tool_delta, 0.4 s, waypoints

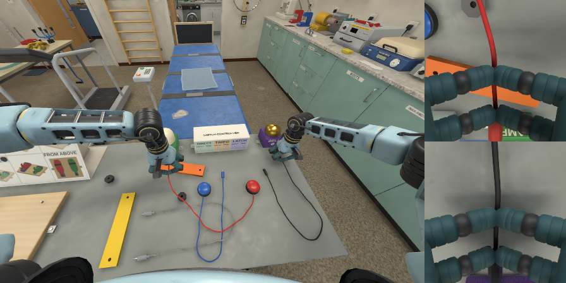R 326 567 385, 0 100 -4, -99 0 -10, 0, tips 19 -5 109, 19 7 109, -19 7 107, -19 -7 107. L -159 461 264, 0 100 0, -99 0 -11, 0, tips 19 4 110, 19 -7 110, -19 -6 107, -19 7 107. Base. Camera 588, 0 75 66, 100 0 0

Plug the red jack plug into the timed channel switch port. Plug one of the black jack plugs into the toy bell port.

R482507498500503500500t500509493i500488491m500492494r500508494 L500500500501500500500t500491493i500513489m500507494r500493494 B500500500
